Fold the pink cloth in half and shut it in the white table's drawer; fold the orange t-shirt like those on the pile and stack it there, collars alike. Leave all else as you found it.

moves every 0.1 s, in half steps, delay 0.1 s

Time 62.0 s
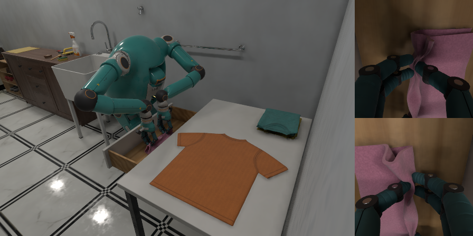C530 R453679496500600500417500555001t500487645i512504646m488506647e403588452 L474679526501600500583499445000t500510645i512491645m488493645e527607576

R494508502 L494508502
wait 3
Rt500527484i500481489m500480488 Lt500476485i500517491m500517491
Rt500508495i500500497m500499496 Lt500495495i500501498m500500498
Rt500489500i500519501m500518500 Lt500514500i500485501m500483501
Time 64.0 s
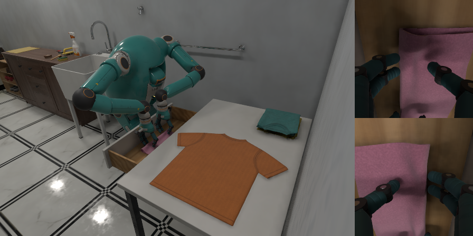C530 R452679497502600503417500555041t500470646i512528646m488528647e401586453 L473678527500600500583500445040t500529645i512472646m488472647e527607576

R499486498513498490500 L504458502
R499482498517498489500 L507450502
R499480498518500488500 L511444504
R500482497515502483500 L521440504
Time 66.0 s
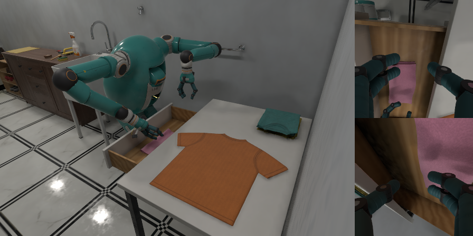C530 R466663492572569510440555558041t500470646i512528646m488528647e385566458 L511632550500600500585500448040t500529645i512472646m488472647e556581607

R509484495497504477500 L547486549
R508484497497504480500 L543490545
R506488495496502483500 L538492538500498500500
R505490496496502485500 L531496532
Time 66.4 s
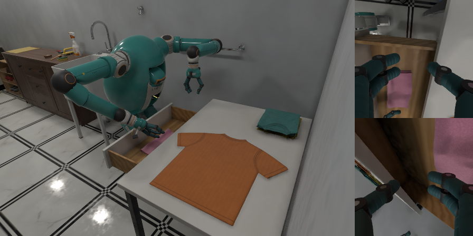C530 R468659491583555506452566557041t500470646i512528646m488528647e382569459 L522629562499600499586500449040t500529645i512472646m488472647e560577625

R503492498497502490500 L524498527
R502494499499502493500 L517500518
R502496499499500496500 L510500513
L505500506
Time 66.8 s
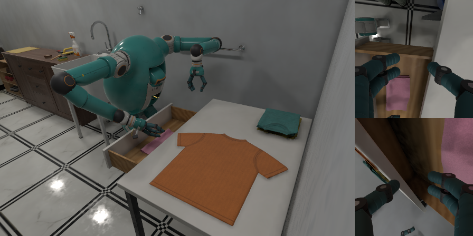C530 R469657491586550504456569557041t500470646i512528646m488528647e381571459 L525629566499600499586500449040t500529645i512472646m488472647e561577631

R502500499499500498500
hold
hold
R496496501500500497500t500504500i500496500m500496500
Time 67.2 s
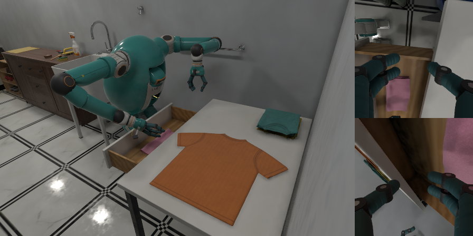C530 R469657490587550504457570557041t500470646i512528646m488528647e381571459 L526629566499600499586500449040t500529645i512472646m488472647e561577632

R491490502t500512500i500488500m500488500
R486484501498502494500t500512500m500488500
R480478501498502491500t500503499i500498499m500498499
R473472501497502487500t500514495i500489497m500489497
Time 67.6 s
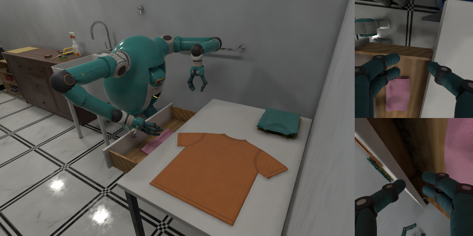C530 R467655491588547503460572556021t500481646i512519647m488519647e381569459 L526629566499600500586500449040t500529645i512472646m488472647e561577632

R466466502496502485500t500504499i500497499m500497499
R457460504495502481500t500515495i500488497m500488497
R452456507494502479500t500497503i500501502m500501502
R446460510494502477500t500504499i500497499m500496499
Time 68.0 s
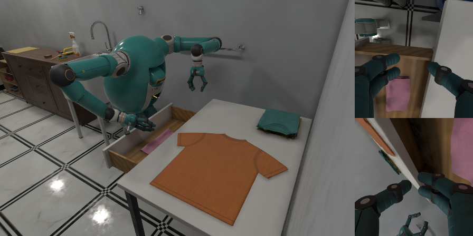C530 R459647491593536501469578554004t500490642i512512644m488512644e382562459 L526629566499600500586500449040t500529645i512472646m488472647e561577632

R445468511494502477500t500493503i500504502m500504502
R442480513493504478500
R441488516488502482500t500495502
R436496523481500489500
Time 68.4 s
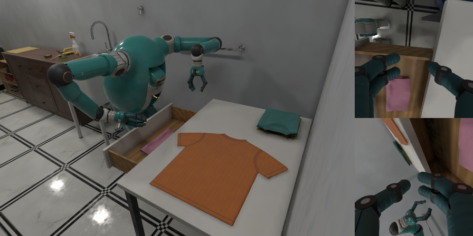C530 R445640494598520497484586549012t500485645i512514646m488514646e378564461 L526629566499600499586500449040t500529645i512472646m488472647e561577632

R428500529475500497500
R423502535471502502500
R420504538470500504500
R423504538471500502500
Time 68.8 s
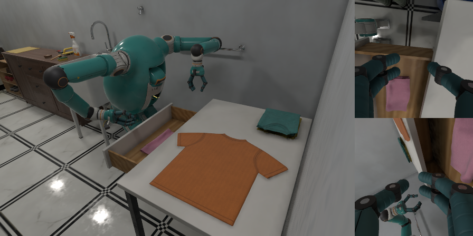C530 R431640500598519494484593534014t500484645i512515646m488515646e372566464 L526629566499600499586500449040t500529645i512472646m488472647e561577632

R426506536471500502500
R437506530473500504500
R451508521473500504500
R468510511477500506500
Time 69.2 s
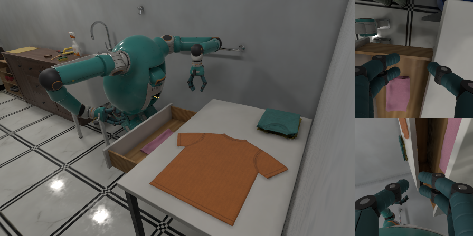C530 R416641507598519490482598513014t500484645i512515646m488515646e364569470 L526629566499600499586500449040t500529645i512472646m488472647e561577632

R481516502485502510500
R492530493494506512500
R497544492500508516500
R499558493502508516500e491526507
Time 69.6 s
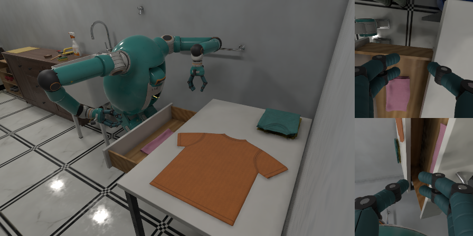C530 R412647507596525486475597504014t500484645i512515646m488515646e360571472 L526629566499600500586500449040t500529645i512472646m488472647e561577632

R501566492502508516500
R502566493503508513500
R502560493503506513500
R505550493503504510500
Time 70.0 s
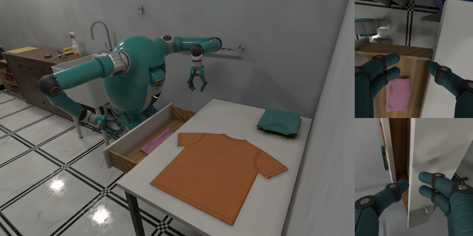C530 R412660505592535481466594508014t500484645i512515646m488515646e357577475 L526629566499600500586500449040t500529645i512472646m488472647e561577632

R503542495502504509500
R505530496
R503518498501502504500
hold
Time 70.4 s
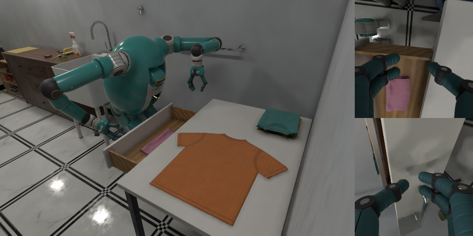C530 R413668504589539479462592509014t500484645i512515646m488515646e355582477 L526629566499600500586500449040t500529645i512472646m488472647e561577632

R500502500
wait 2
R502500499
R503500498
R506500498
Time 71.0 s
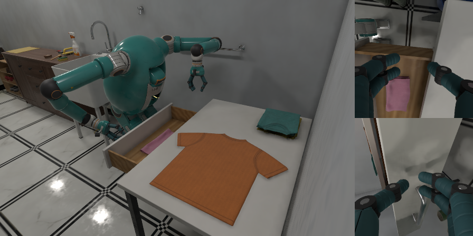C530 R413669503589540479461591510014t500484645i512515646m488515646e355583477 L526629566499600500586500449040t500529645i512472646m488472647e561577632

R509500495
R511500491
R513500490
R517500489
